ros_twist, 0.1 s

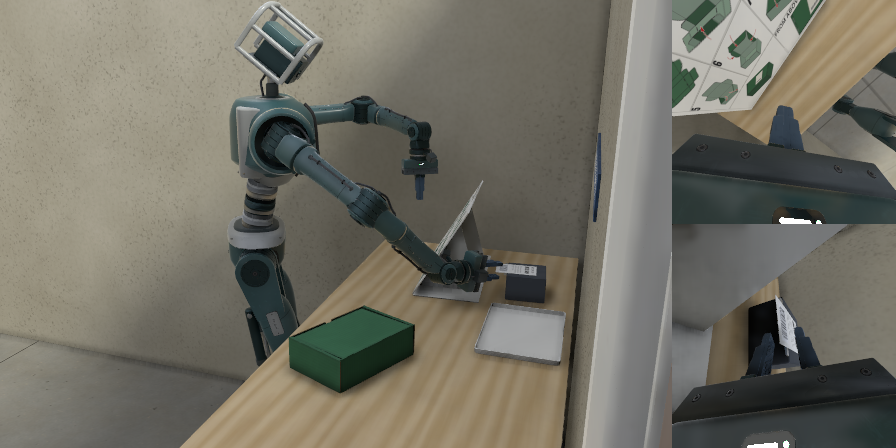R 659 -264 80, 88 44 -16, 19 -3 98, 30. L 496 44 230, 1 -9 -100, -100 -2 -1, 0. Base. Camera 21 -2049 768, 9 95 -28, 100 -10 -1

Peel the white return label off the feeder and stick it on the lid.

right_twist: {linear: {x: 0.002, y: -0.002, z: -0.007}, angular: {x: 0.00, y: 0.00, z: 0.00}}
right_gripper: {position: 0.030}
left_twist: {linear: {x: 0.000, y: 0.000, z: 0.000}, angular: {x: 0.00, y: 0.00, z: 0.00}}
left_gripper: {position: 0.000}
cmd_vel: {linear: {x: 0.000, y: 0.000}, angular: {z: 0.00}}
